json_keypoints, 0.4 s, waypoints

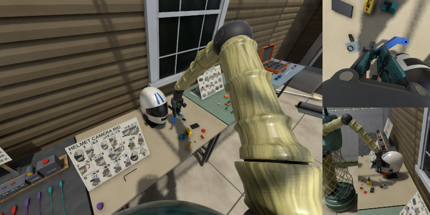R 837 -332 986, 1 -1 -100, -20 98 -1, 16. Base. Head -15 40. Camera 132 -22 1685, 74 -19 -64, -26 -97 0
{"arm": {"points": [835.4, -331.4, 1105.9, 840.3, -350.1, 986.1, 833.0, -314.7, 985.7]}, "base": [0.0, 0.0, 0.000], "head": [-0.258, 0.699]}

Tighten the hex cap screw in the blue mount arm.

{"arm": {"points": [842.9, -341.5, 1105.5, 860.6, -349.9, 985.8, 827.7, -334.8, 985.3]}}
